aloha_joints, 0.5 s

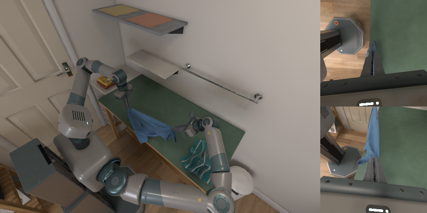R joints 103 64 -86 105 -42 79 -52, 509 -231 223, -15 69 -70, 99 13 -8, 3. L joints 119 42 -88 125 -59 89 7, 428 145 223, -1 -9 -100, 98 21 -3, 5. Torso joints 536. Base. Camera 44 -499 995, 52 45 -73, 67 -75 2
[2.083, 0.727, -1.541, 2.180, -1.029, 1.556, 0.120, 0.04, 1.805, 1.109, -1.509, 1.837, -0.726, 1.377, -0.906, 0.03, 0.536, 0.000, 0.000, 0.000]

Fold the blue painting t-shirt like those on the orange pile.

[1.983, 0.722, -1.619, 2.062, -1.153, 1.538, -0.017, 0.05, 1.761, 1.001, -1.591, 1.675, -0.764, 1.345, -0.897, 0.01, 0.535, 0.000, 0.000, -0.001]
